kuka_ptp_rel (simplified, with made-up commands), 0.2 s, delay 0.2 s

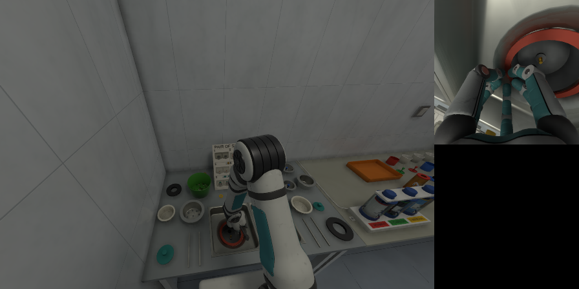R joints -11 33 138 -92 17 47, 438 0 795, 22 -26 -94, 58 81 -9, 21, tips 0 -18 146, 18 -6 147, 10 16 146, -10 15 147, -17 -6 146. Torso joints 684. Base. Camera 30 176 1648, 81 -10 -57, -13 -99 0

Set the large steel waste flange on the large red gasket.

PTP_REL {A1 0.01, A2 -0.44, A3 0.19, A4 0.73, A5 -0.01, A6 -0.77}
GRIP(21.0)
